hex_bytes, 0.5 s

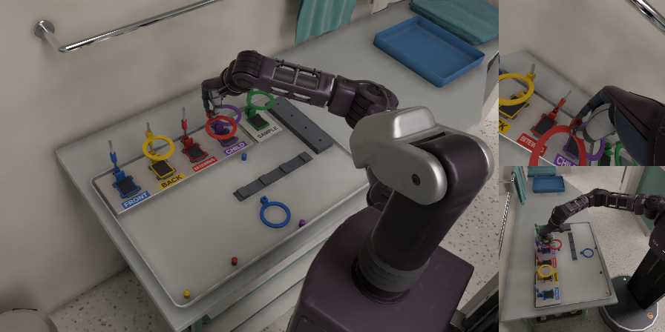R -44 762 830, -10 99 -8, -58 1 81, 4, tips 12 26 105, 13 49 106, 5 37 57, -8 34 51, -18 34 46. Base. Camera 1684, 5 76 65, 100 -7 0

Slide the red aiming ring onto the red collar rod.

9CFAB57B08687EC7B6FFF8097FC80D8037F2807800800800800800800800800800800800800
